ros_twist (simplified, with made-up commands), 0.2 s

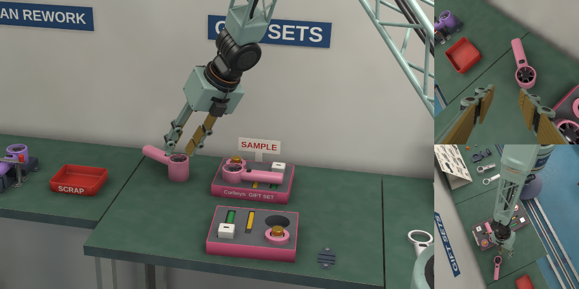R 688 -611 136, 46 -14 -88, -72 -63 -28, 55. Base. Camera 283 893 890, 18 -88 -43, -98 -20 1

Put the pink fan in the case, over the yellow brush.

twist: {linear: {x: 0.086, y: -0.117, z: 0.011}, angular: {x: -0.26, y: 0.13, z: 0.42}}
gripper: {position: 0.055}
cmd_vel: {linear: {x: 0.000, y: 0.000}, angular: {z: 0.00}}
